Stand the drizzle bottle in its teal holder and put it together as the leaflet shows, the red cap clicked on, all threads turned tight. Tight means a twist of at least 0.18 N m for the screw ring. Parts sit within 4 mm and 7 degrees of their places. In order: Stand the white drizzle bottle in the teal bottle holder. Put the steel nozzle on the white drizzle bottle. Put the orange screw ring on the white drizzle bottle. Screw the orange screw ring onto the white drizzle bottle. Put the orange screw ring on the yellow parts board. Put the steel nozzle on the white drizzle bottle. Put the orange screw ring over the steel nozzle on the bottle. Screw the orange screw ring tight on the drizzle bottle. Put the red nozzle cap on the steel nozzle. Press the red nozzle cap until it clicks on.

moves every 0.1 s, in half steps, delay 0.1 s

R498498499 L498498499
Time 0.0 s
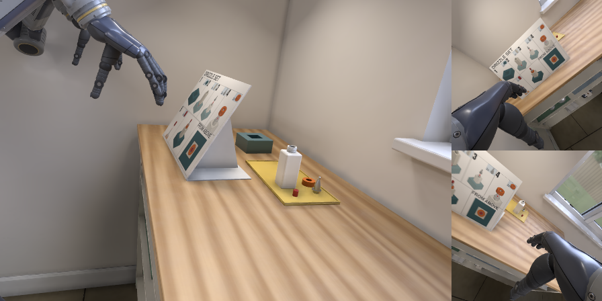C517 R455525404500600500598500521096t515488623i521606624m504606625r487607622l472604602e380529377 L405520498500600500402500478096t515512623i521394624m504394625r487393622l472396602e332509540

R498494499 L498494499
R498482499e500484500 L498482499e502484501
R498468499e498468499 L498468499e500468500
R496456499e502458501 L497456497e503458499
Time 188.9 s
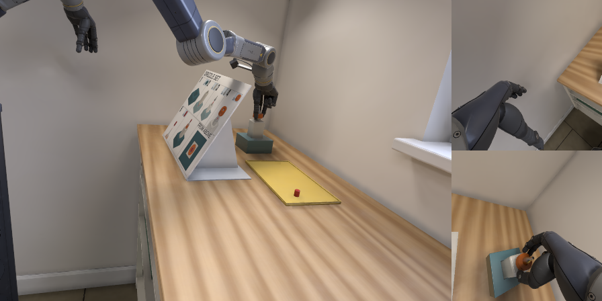C517 R537551536501600499532501595036t515521624i523572625m507573625r490540564l478539558e485497447 L385512530500600500498500400096t515512623i521394624m504394625r487393622l472396602e315497501

R501496498501440502500t500504500i500495500m500495500
R498496499502468501500i500499500m500499500
R497498497502496501500t500508498i500497499m500498499r500501498l500500498
R497500497500518500500t500512497i499495498m500497498r500500497l501500497
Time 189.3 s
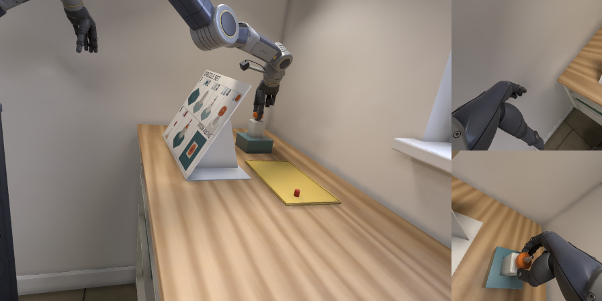C517 R538551536500600500497500600031t516523625i524570626m507569625r490540566l478539560e491487453 L385512530500600500498500400096t515512623i521394624m504394625r487393622l472396602e315497501

R497500497500546500500t500512497i499494498m500496498e472542480
R496498499500570500500t501512497i499492498m499494498r500500497l501501497e445556488
R498498499500582500500r500500497e430550507
R501498498501586498500t503512498r500500497l500500498e438532517
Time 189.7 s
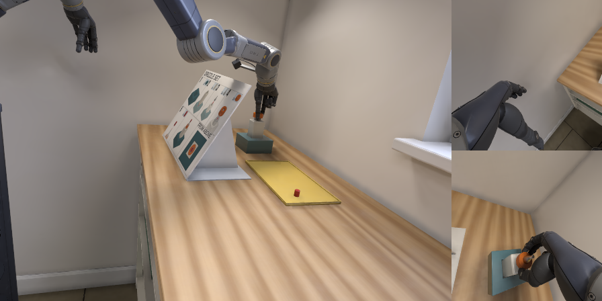C517 R537551536499600500536500593028t514525624i524570625m506568624r491540562l479540556e485496449 L385512530500600500498500400096t515512623i521394624m504394625r487393622l472396602e315497501

R501498498501586498500i499493499m500495499r500500497l500500498
R498498499500586500500
R498500499498586499500r500501497l500501498
R500500500498588499500
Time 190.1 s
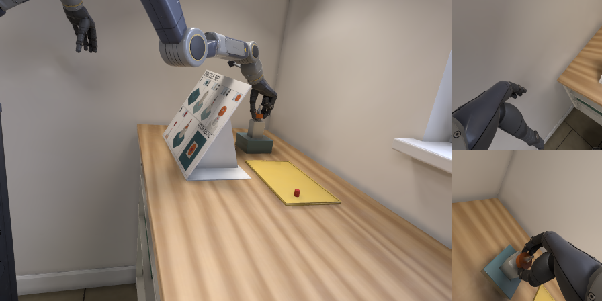C517 R537551536499600501585501552028t514525624i523569625m506568625r491540559l479540553e474500453 L385512530500600500498500400096t515512623i521394624m504394625r487393622l472396602e315497501

R500500500498592499500t503512497
R500498500499574498500t501506499i500497500m500498500
R499496498499542498500t500501500i500501500m500501500r500499501l500500501
R499496496500494500500t500499500i500502500m500502500
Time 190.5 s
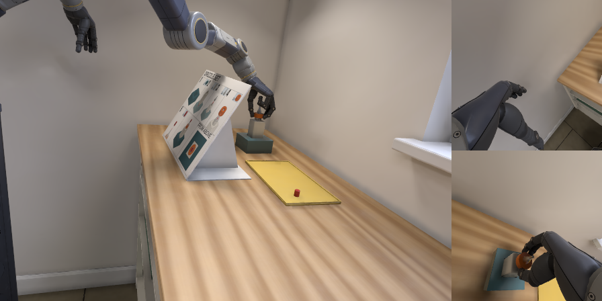C517 R537551536500600500600500496029t514524624i524570626m506568625r491541557l479541552e474490466 L385512530500600500498500400096t515512623i521394624m504394625r487393622l472396602e315497501

R501498496500446500500t501497500i500503500m500503500r500500501
R502498494500420500500t500496500i500504500m500504500e507554436
R499496496500410500500t500495500i500504500m500505500r500500502l500500501e531536428
R499498498500404500500i500502500e551516431
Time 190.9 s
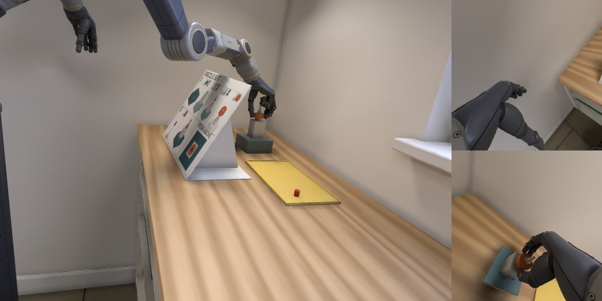C517 R538551536500600500593500537037t514521625i524574626m506572625r491540559l478541553e474497458 L385512530501600500498500400096t515512623i521394624m504394625r487393622l472396602e315497501

R499500498500408500500t501498500r499501504l501497503
R501500498502416501500r499500504l501498503
R500498500502420501500t501507500i500494500m500495500r500500505l500499505e539474492
R499498498500420500500t500506500
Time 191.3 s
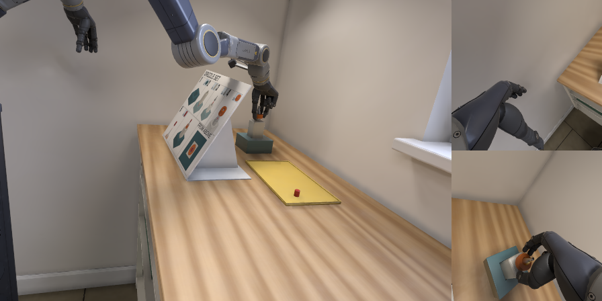C517 R537551536500600500542500591039t515520625i524574626m506574625r490540564l479539557e485497447 L385512530500600500498500400096t515512623i521394624m504394625r487393622l472396602e315497501

R501498496500420500500t500506500i500494500m500495500r500500502
R501496498502434501500t500504500i500496500m500495500
R499496498502462501500t500504499i500497499m500499500
R499498498500490500500t500510498i499495499m500498499r500500498l501500498
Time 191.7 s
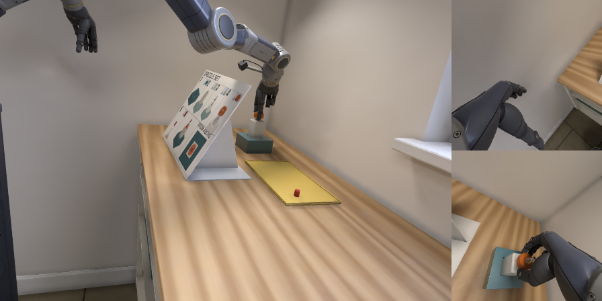C517 R538551536500600500499500600031t516523625i524569626m506569626r490540566l478539559e491489451 L385512530500600500498500400096t515512623i521394624m504394625r487393622l472396602e315497500

R499500498500514500500t500514496i499494498m500496498r500500497
R497500497500540500500r500500497l501500497
R494500498500566500500t500513497i499492498m500494498r500500497e453554483
R496498499500582500500t502513497m500493498r500500497l501500497e431554505
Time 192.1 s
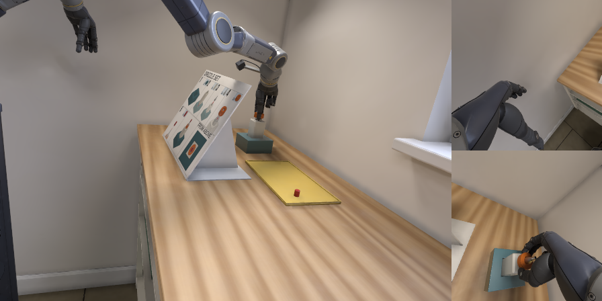C517 R538551536500600500518500598029t514525624i524569625m506570625r490540563l479539557e489492450 L385512530500600500498500400096t515512623i521394624m504394625r487393622l472396602e315497500

R501498498500586500500r500500497e433536518
R501500498500584500500
R499500498500584500500r500501497l500500498
R499498498498586499500
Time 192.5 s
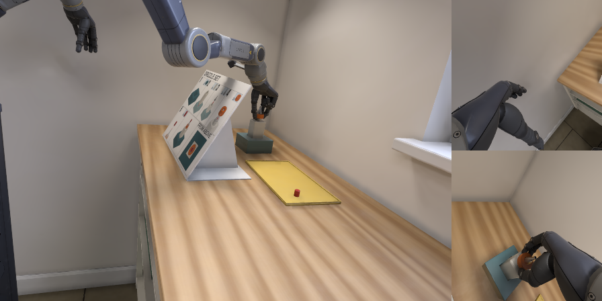C517 R537551536499600500573500568029t514525624i524568625m506570625r490540560l480539554e476500451 L385512530500600500498500400096t515512623i521394624m504394625r487393622l472396602e315497501

R501500498498590499500
R500500500499594498500t503513497r499501498l500501499
R499498498499580498500t502507499i500496499m500496499r500500499
R499496498500548500500t500501500i500499500m500499500r500500501l500500501
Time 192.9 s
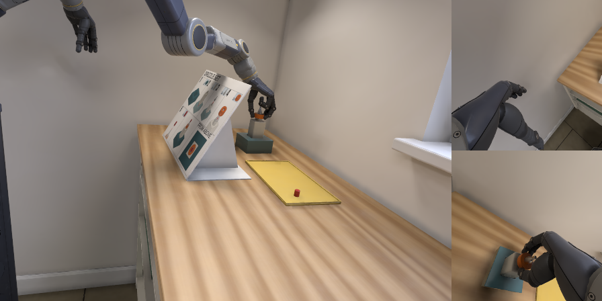C517 R537552536500600500600500507029t515525624i524568625m506569625r490541557l479540552e473494462 L385512530500600500498500400096t515512623i521394624m504394625r487393622l472396602e315497501

R499496498500504500500t500499500i500502500m500502500l500499501
R501496496500454500500t500498500i500503500m500503500
R502498494500424500500t500497500i500504500m500504500e503556435
R502496494502410501500t500496500i500505500m500504500r500499501l501500501e525542428
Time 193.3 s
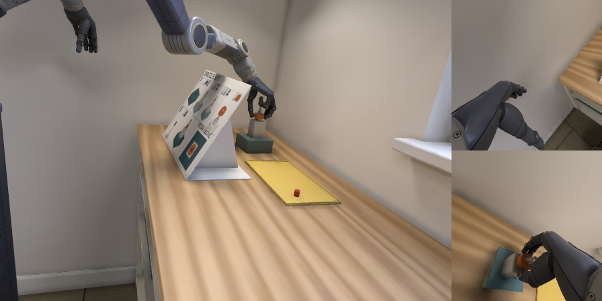C517 R538551536500600500598500518034t514522624i524571625m507572625r490541558l478539553e473493463 L385512530500600500498500400096t515512623i521394624m504394625r487393622l472396602e315497501

R499496498502404501500r500499504l501500502e548520428
R498498499502408501500l500501504
R498502499500414500500r500499503l500500504e539492471
R498500499500418500500t501505500i500496500m500496500r500500504l500500504
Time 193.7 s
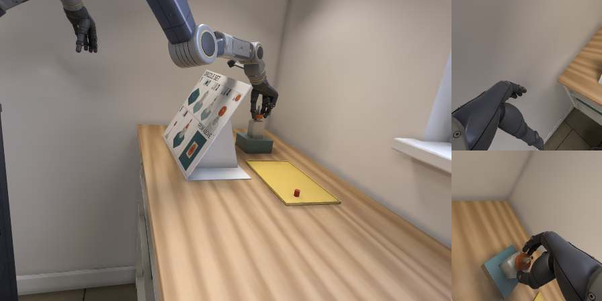C517 R537551536500600499564500577041t514519624i524575625m507575625r490540562l479539556e480499449 L385512530500600500498500400096t515512623i521394624m504394625r487393622l472396602e315497500

R499498498502420501500t501506500i500495500m500495500
R501496498502420501500i500495500m500495500
R501496498502432501500t500504500i500495500m500495500
R501494498502456501500t500502500i500499500m500499500
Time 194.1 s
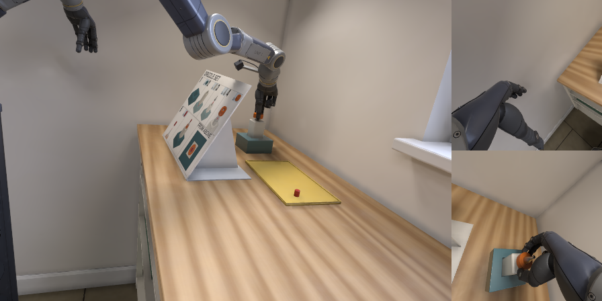C517 R538551536501600499509500600032t516523625i524570626m507570625r490540565l479539559e488493449 L385512530500600500498500400096t515512623i521394624m504394625r487393622l472396602e315498501

R498496499502478501500t500507498i499498499m500499499r500501499l500500499
Rt500512497i499496499m500497499r500500497l500500497
R497496497t500512497i499494499m500495498l501500497
Rt499511497i499492498m500494498r500500497
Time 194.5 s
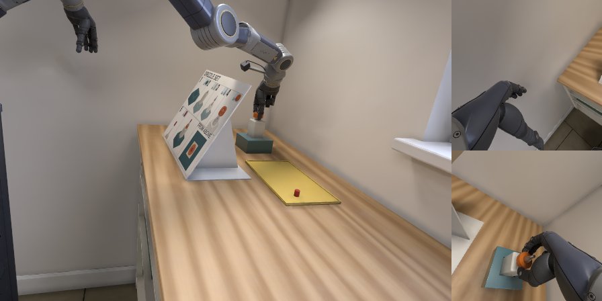C517 R538551536500600501494499600029t516526624i524571625m507570625r491540563l479539557e492487453 L385512530500600500498500400096t515512623i521394624m504394625r487393622l472396602e315498501

Rm500493498r500500497l501501498
Rl500500498
Rt500512498m500495499r500500497l500500498
Ri499494499l500500498
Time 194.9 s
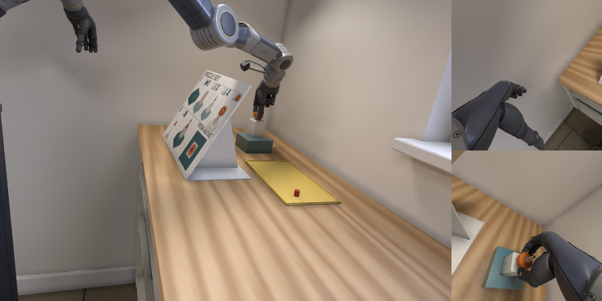C517 R538551536500600501495499600029t515525624i524569625m507569625r491540560l479540555e492487453 L385512530500600500498500400096t515512623i521394624m504394625r487393622l472396602e315498501

R499500498498508499500
R499502498498522499500t500513497r499501498l500501498
R496500499500544500500
R494500498502568501500e451554483
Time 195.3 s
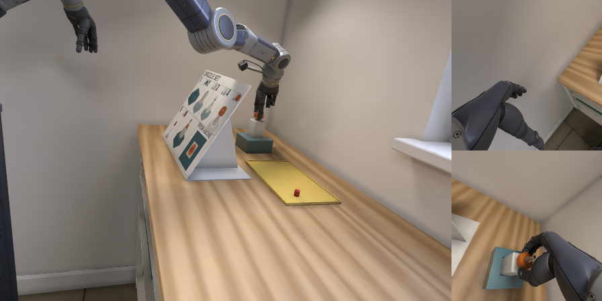C517 R538551536500600499507501600029t514525624i524569625m507569625r490540558l479540552e491489452 L385512530500600500498500400096t515512623i521394624m504394625r487393622l472396602e315498501

R497500497502582501500t502512497r500501499l500501499e429552504
R499500498500586500500e430536521
R499500498498584499500
R501500498498584499500t503512497m499494498r500502499e465500532
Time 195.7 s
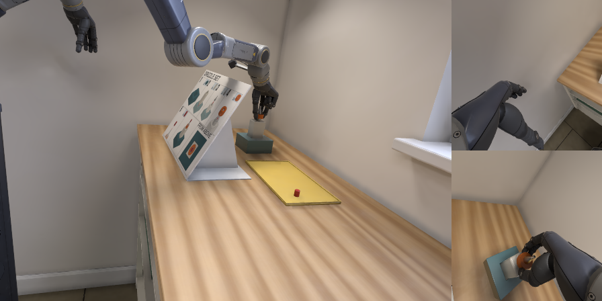C517 R537552536499600500563500578029t514525624i524569625m507569625r490541556l478541551e478500451 L385512530500600500498500400096t515512623i521394624m504394625r487393622l472396602e315498501

R501500498500588500500e467484547
R498500499500590500500
R498500499498592499500
R499498498498576499500t501506499i500497499m500497499
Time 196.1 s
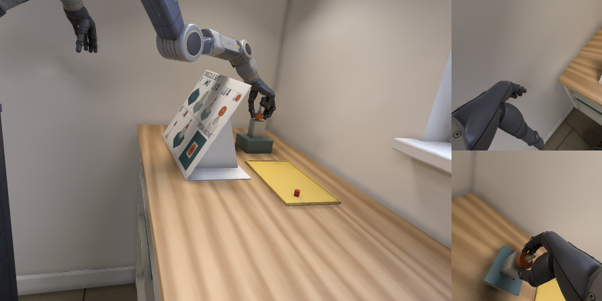C517 R538552536499600501598501522029t514525624i524569625m506569625r490543556l478542551e471497459 L385512530500600500498500400096t515512623i521394624m504394625r487393622l472396602e315497501

R499496498501544498500t500501500i500501500m500500501
R499496498500500500500t500499500i500502500m500502500
R499496496500452500500t500498500i500503500m500503500
R500498494500422500500t500496500i500504500m500504500e505556435
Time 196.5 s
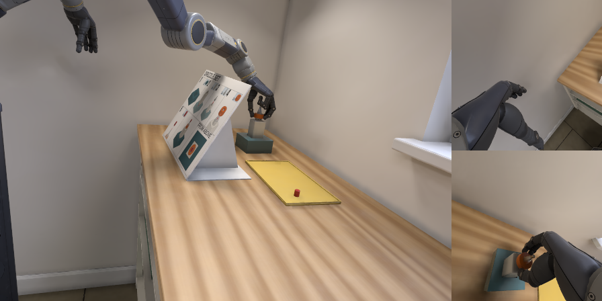C517 R537551536500600500600500504032t514524624i524571625m506571625r490543556l478542551e472490467 L385512530500600500498500400096t515512623i521394624m504394625r487393622l472396602e315497501

R502498494500414500500t500495500m500504500r500499502l500499501e529540429
R501498498500414500500r500496503l501497503e543520437
R498500499502414501500i500501500r500499505l501498505
R498500499502416501500r500499504
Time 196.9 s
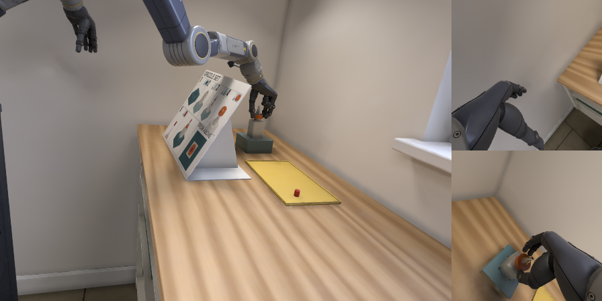C517 R538551536500600499577500563041t514519624i524575625m506575625r490540558l479539553e476500452 L385512530501600500498500400096t515512623i521394624m504394625r487393622l472396602e315498501

R500496500502416501500t501504500i500497500m501496500r500500507l500500505
R501496498500416500500t501506500i500495500m501495500l500500504e549464501
R501498496500418500500i500495500m500495500
R501498496502428501500t500504500i500495500m500495500
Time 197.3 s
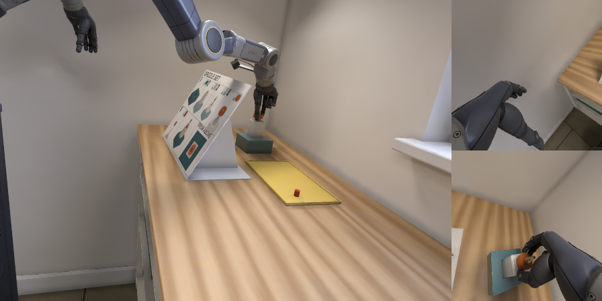C517 R537552536501600499524501597033t515523624i524571625m507571625r490540566l479539559e484497449 L385512530500600500498500400096t515512623i521394624m504394625r487393622l472396602e315498501

R499496498501454502500t500499500i500499500m500499500
R496496499502484501500t500504499i499498499m500499499r500500499
R497498497500512500500t500510498i499496499m500497499r500500497l500500498
R497500497500536500500t500513497i499494499m500495498l501500497
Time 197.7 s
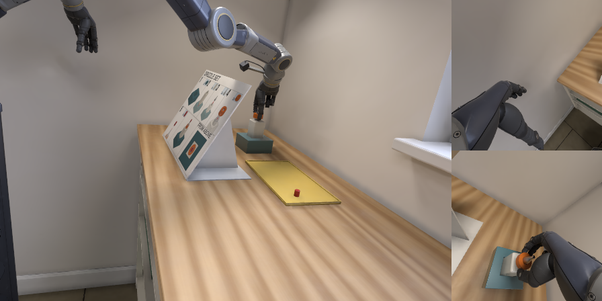C517 R538551536500600500498500600031t516523624i524570625m506569625r490540566l479539559e490488453 L385512530500600500498500400096t515512623i521394624m504394625r487393622l472396602e315498501

R496500499500562500500r500500497e452550487
R498498499500582500500t501512497i499493498m500494498r500500497l501501497e426550506
R501500498500588500500r500500497e427536518
R501500498500586500500t502512498r500500497l500500498
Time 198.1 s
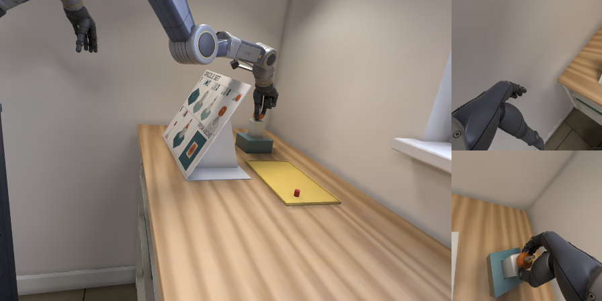C517 R537552536499600500547500588029t514525624i523569625m507568625r490540561l479540556e480498451 L385512530500600500498500400096t515512623i521394624m504394625r487393622l472396602e315498501

R499500498498584499500i500494499r500500497l500500498
R499500498499586498500
R500500500501590498500t503513497i499494499r499501498l500501498
R500500500500592500500
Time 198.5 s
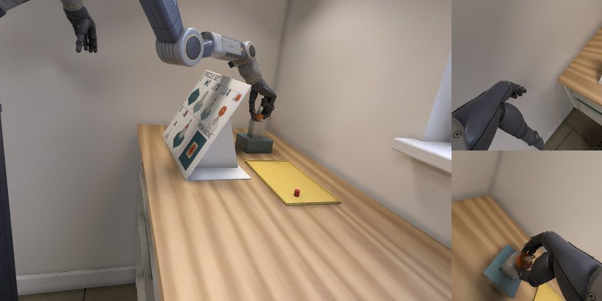C517 R537552536500600500591500542029t514525624i524569625m507568625r491540558l479540553e472500456 L385512530500600500498500400096t515512623i521394624m504394625r487393622l472396602e315498501

R501498498498582499500t502508498i499497499m500497499r500500499
R499496498499552498500t500501500i500499500m500499500r501499501l500499501
R499496498498508499500t500499500i501501500m500501500
R499496498498460499500t500498500i501502500m500503500
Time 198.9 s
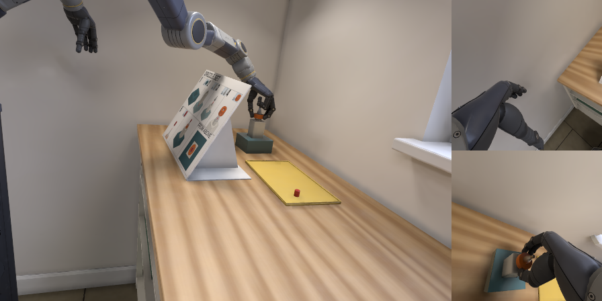C517 R537552536500600500600500495030t514524624i524570625m507568625r491540558l478540553e472490467 L385512530500600500498500400096t515512623i521394624m504394625r487393622l472396602e315498501

R502498494500428500500t500497500i500504500m500504500e501552440
R500498494500416500500t500495500i500505500m500505500r500500501l500500501e523544429
R499498498500412500500i499503500m500504500r499500503l501500503e542524433
R498500499500412500500t501498500r499500503l501500504
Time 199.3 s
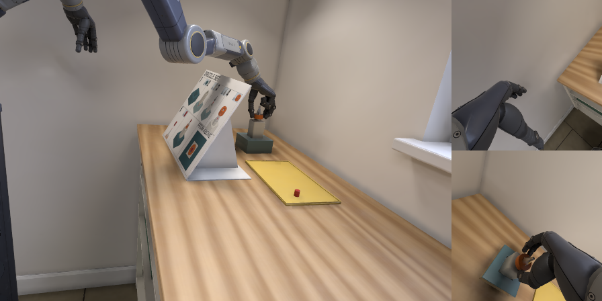C517 R537551536500600499588500547040t514519624i524574625m507574625r491540559l478540554e473499456 L385512530501600500498500400096t515512623i521394624m504394625r487393622l472396602e315498501

R501500498502416501500l500500504
R500498500502418501500t501503500i500499500m500499500r500500505l500500504
R501498498500418500500t500506500i500495500m500495500e550466497
R501498496500416500500t500505500
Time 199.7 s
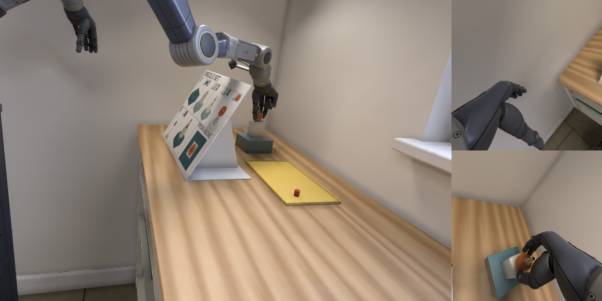C517 R537552536500600500542500591039t515520624i524574625m507574625r490540564l479539559e481499449 L385512530500600500498500400096t515512623i521394624m504394625r487393622l472396602e315498501

R502498494501424502500t500505500i500495500m500495500
R501496498501450502500t500504500i500495500m500495500
R498496499500478500500t500503500i500499500m499499500
R497498497500504500500t500508498i499497499m499499499r500501498l500500498
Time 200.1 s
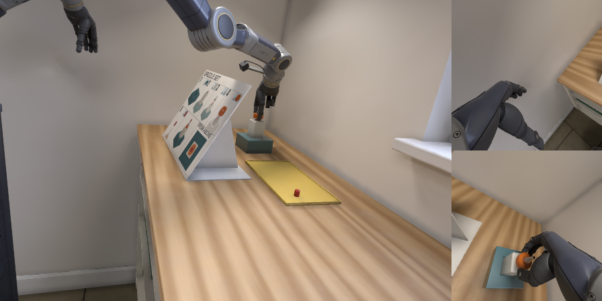C517 R538552536500600500498500600031t515523625i524569626m507568625r490540566l479539560e490488453 L385512530500600500498500400096t515512623i521394624m504394625r487393622l472396602e315498500

R497500497500530500500t501513496i499495498m500497498r500500497
R496500499500558500500t501512497r500500497l501500497e451552483
R496498499500580500500t501512498i499492499m500494499r500500497e428556500
R499498498501588498500t502511498i499492499r500500497l501501498e426542514
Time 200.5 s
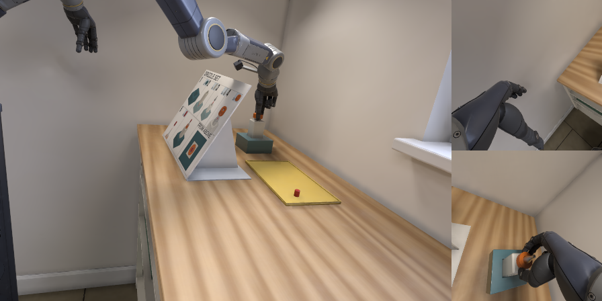C517 R537552536499600500528500596029t514526624i524570625m507569625r490540563l479540557e485494451 L385512530500600500498500400096t515512623i521394624m504394625r487393622l472396602e315498500

R501500498501586498500r500500497l500500498
R499500498500584500500t502512497r500500497l500500498
R499500498500586500500
R500500500498588499500r500501497l500501498
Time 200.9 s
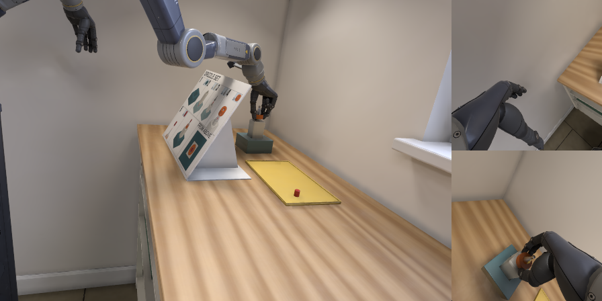C517 R537552536499600501580500559029t514525624i524569626m506568625r490540559l479540554e473501453 L385512530500600500498500400096t515512623i521394624m504394625r487393622l472396602e315498500

R500500500498592499500
R501498498499588498500t502509498i499496499m500497499r500500499l500500499
R499496498499558498500t501503500i500499500m500499500r500499501l500499501
R499496498500518500500t500499500i500501500m500501500
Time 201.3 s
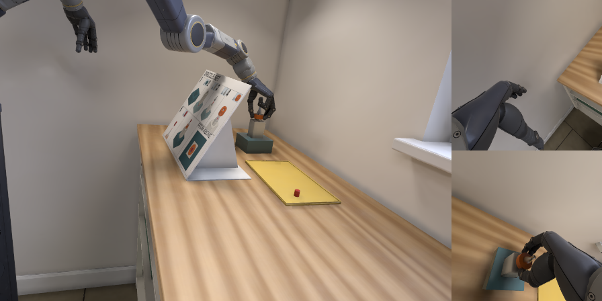C517 R538552536500600500600500500029t513524624i523569626m506568625r491540558l478540553e472492465 L385512530500600500498500400096t515512623i521394624m504394625r487393622l472396602e315498500

R499496498500470500500t500498500i500502500m500502500r500500501
R502498494500432500500t501497500i500504500m500504500
R502498494500416500500t500496500i500505500m500505500r500500501e518548432
R499496496500414500500t501496500m500505500r500500503l500500502e543528431
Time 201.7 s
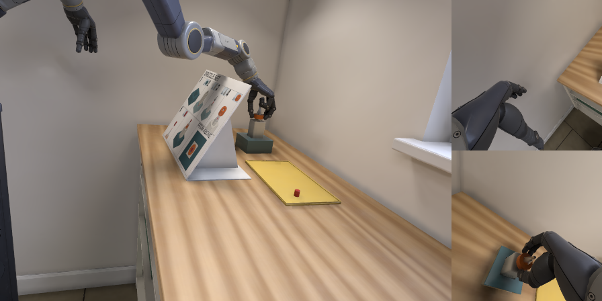C517 R538552536500600500596500529036t514521624i524572626m506571625r491540559l478540554e471496461 L385512530500600500498500400096t515512623i521394624m504394625r487393622l472396602e315498500

R497500497500414500500t501498500r500500504l501499504e543510445
R498500499500416500500
R500498500502418501500r500500502
R501498498502420501500t500506500i500494500m500495500r499501503l500500502
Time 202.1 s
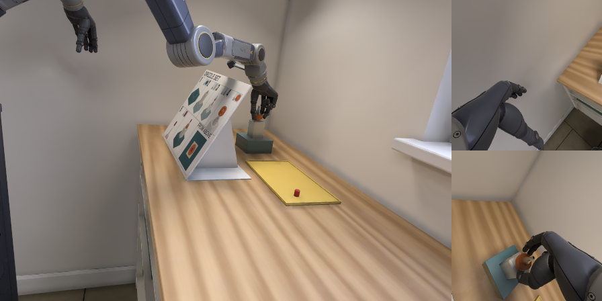C517 R537552536500600500552500585042t515518624i524575626m506575625r491540563l479539558e481499449 L385512530500600500498500400096t515512623i521394624m504394625r487393622l472396602e315497500

R501498498500420500500e549458511
R501498496500420500500i500494500m500495500
R501498496502440501500t500504500i500496500m500495500r500500501
R498496499502468501500t500503499i500497499m500499499
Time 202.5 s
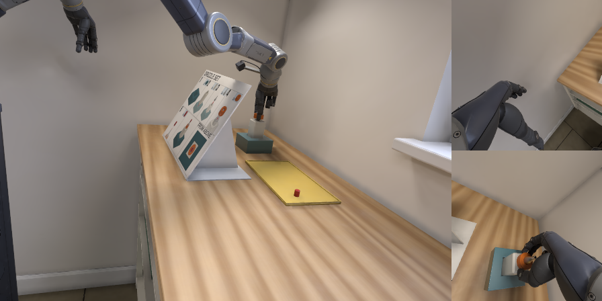C517 R538552536500600500504500600032t515523624i524570626m506570625r490540566l479539559e488492451 L385512530500600500498500400096t515512623i521394624m504394625r487393622l472396602e315498500

R496496499500486500500t501508499i499495499m500498499r500500498l500501498
Rt500509498r500500497l501500497
Rt500507498i500496499r500500497l501500497
Rt500507498i500495498m500497499r500500497l501501498
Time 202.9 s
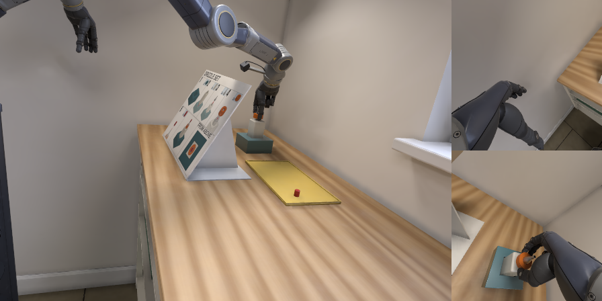C517 R538552536500600500494500600030t515525624i523570626m506569625r490540563l479539557e491487454 L385512530500600500498500400096t515512623i521394624m504394625r487393622l472396602e315498500

R499498496r500500497l501500498
Rt500508499i499494499r500500497l500500498
Rr500500497l500500498
hold
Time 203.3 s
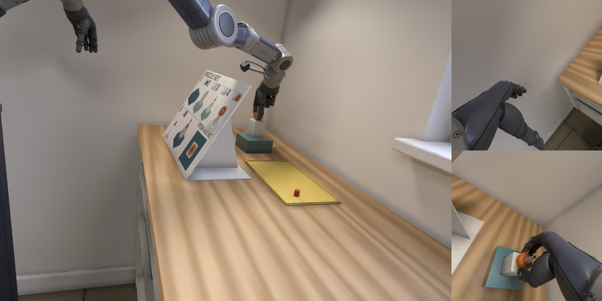C517 R538552536500600500494500600029t515524624i524569625m506568625r490540560l479540554e491487454 L385512530500600500498500400096t515512623i521394624m504394625r487393622l472396602e315498500

R497498497500506500500t500509498r500501498l500501498
R499500498500518500500
R498502499500536500500
R494500498500562500500m500497499r500501498l500501499e450552487
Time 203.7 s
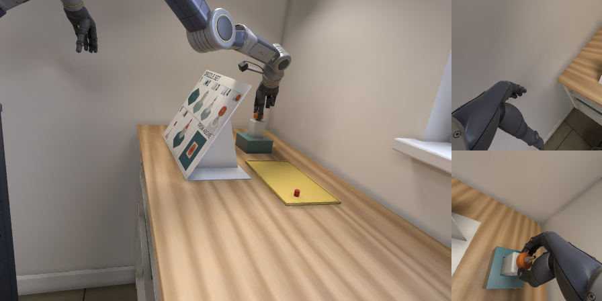C517 R538552536500600500505500600029t514524624i524569626m506569625r490541558l478541552e490489452 L385512530500600500498500400096t515512623i521394624m504394625r487393622l472396602e315498500

R497498497500582500500e425556503
R499500498500588500500t502510498i499494499m500496499r500501499l500501499
R499500498500586500500t502512497i499493498m500495498r499502499
R498500499500584500500
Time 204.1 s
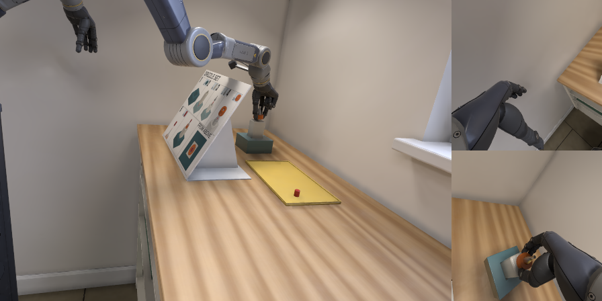C517 R537552536499600500560500580029t514524624i524569626m507569625r490542556l478542551e477500451 L385512530500600500498500400096t515512623i521394624m504394625r487393622l472396602e315498500

R500500500498586499500t503512497
R501498498498588499500m499495499
R499498498500590500500
R498498499501582498500t501508498i499495499m500497499
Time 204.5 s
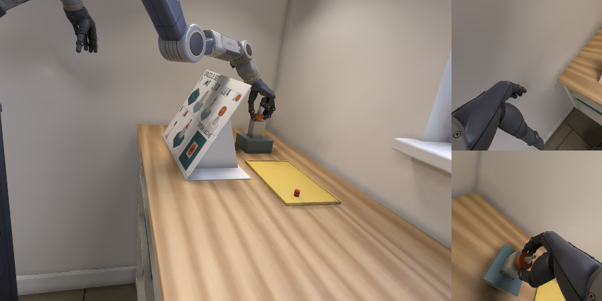C517 R538552536499600500597501526029t514524624i524569625m506568624r490543556l478542551e473498458 L385512530500600500498500400096t515512623i521394624m504394625r487393622l472396602e315498500

R498496499499552498500t500502500i500499500m501499500
R499496498498512499500t500499500i500501500m501501500
R499496496499464502500t500498500i500502500m500503500
R502498494500430500500t500497500i500504500m500504500
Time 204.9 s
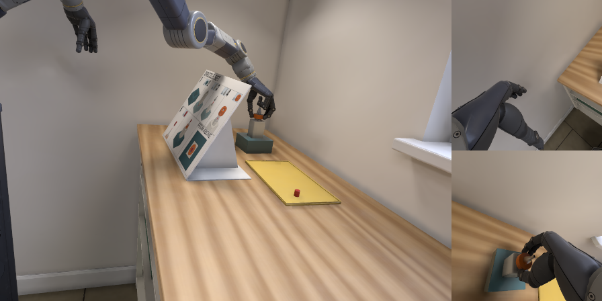C517 R537552536500600500600500501032t514522624i524570625m507569625r490543556l478542551e473490467 L385512530500600500498500400096t515512623i521394624m504394625r487393622l472396602e315498500

R502498494501416498500t500497500i500504500m500504500e518546430
R499496496500414500500e543526431
R497500497499414502500i500502500e543508445
R498502499502416501500r500499502l500499501
